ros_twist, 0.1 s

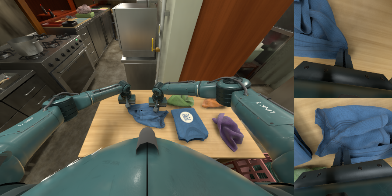R 494 -65 836, -1 0 -100, 0 100 0, 4. L 537 134 817, 0 0 -100, 0 100 0, 4. Base. Head 0 49. Camera 107 0 1415, 66 0 -75, 0 -100 0

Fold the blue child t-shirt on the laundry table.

right_twist: {linear: {x: 0.015, y: 0.006, z: 0.054}, angular: {x: 0.00, y: 0.00, z: 0.00}}
right_gripper: {position: 0.002}
left_twist: {linear: {x: 0.002, y: 0.001, z: 0.049}, angular: {x: 0.00, y: 0.00, z: 0.00}}
left_gripper: {position: 0.001}
cmd_vel: {linear: {x: 0.000, y: 0.000}, angular: {z: 0.00}}
head: {pan: 0.00, tilt: 0.00}
